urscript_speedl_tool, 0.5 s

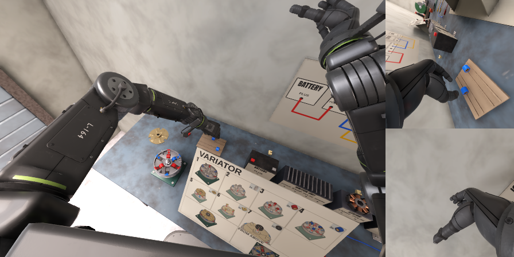R 239 86 385, -51 -17 84, 86 -4 51, 81, tips 13 -10 103, 18 89 104, 3 90 105, -11 90 102, -24 88 86. L 95 595 428, 18 91 39, -90 -1 44, 14, tips 12 -20 104, 13 -58 105, 5 -36 62, -8 -34 55, -18 -33 50. Base. Camera 674, 0 78 62, 100 0 0

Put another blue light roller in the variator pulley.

speedl(in_tool([0.000, 0.000, 0.000, 0.00, 0.00, 0.00]), a=5) # right
rq_move(0) # right
set_thumb([0.000, 0.000, 0.000]) # right
set_index([0.000, 0.000, 0.000]) # right
set_middle([0.000, 0.000, 0.000]) # right
set_ring([0.000, 0.000, 0.000]) # right
set_little([0.000, 0.000, 0.000]) # right
speedl(in_tool([0.000, -0.001, 0.017, 0.00, 0.00, 0.00]), a=5) # left
rq_move(211) # left
set_thumb([0.000, 0.000, 0.000]) # left
set_index([0.000, 0.000, 0.000]) # left
set_middle([0.000, 0.000, 0.000]) # left
set_ring([0.000, 0.000, 0.000]) # left
set_little([0.000, 0.000, 0.000]) # left
set_base([0.000, 0.000, 0.000])
